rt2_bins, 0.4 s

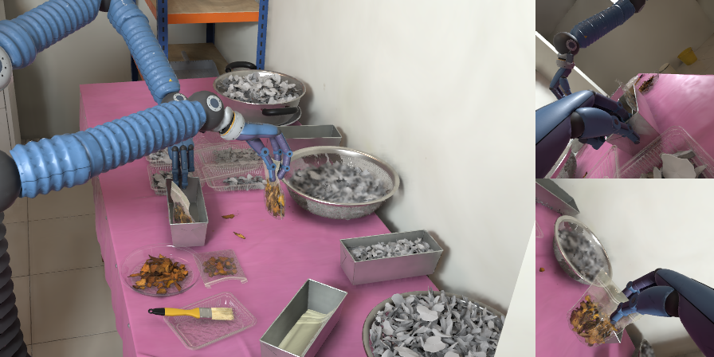R 833 370 204, 42 10 -90, 49 81 32, 0, tips 14 32 144, 24 46 143, 6 47 144, -11 42 138. L 536 427 52, 33 -36 -88, -58 66 -48, 1, tips 15 -34 144, 24 -48 142, 6 -51 141, -9 -36 58. Camera 1407 -884 955, -37 79 -49, 89 46 6

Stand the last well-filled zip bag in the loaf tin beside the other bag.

0 62 132 143 125 129 134 255 128 128 128 128 128 128 128 128 128 128 128 128 128 128 128 128 128 128 255 128 128 128 128 128 128 128 128 128 128 128 128
